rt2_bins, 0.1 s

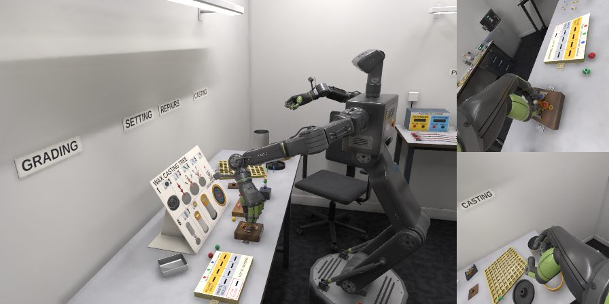R 509 -96 320, 28 77 -57, 94 -35 -1, 8, tips 18 30 106, 18 64 107, 6 43 74, -10 40 66, -21 39 59. L 232 725 63, -1 1 -100, 90 -43 -1, 5, tips 15 -35 124, 24 -58 125, 6 -53 126, -10 -42 60, -22 -40 55. Base. Camera -376 1607 697, 59 -74 -32, -79 -61 -3

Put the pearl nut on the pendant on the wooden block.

0 128 128 128 128 128 128 233 128 128 128 128 128 128 128 128 128 128 128 128 128 128 128 128 128 128 128 128 128 255 128 128 128 128 128 128 128 128 128 128 128 128 128 128 128 128 128 128
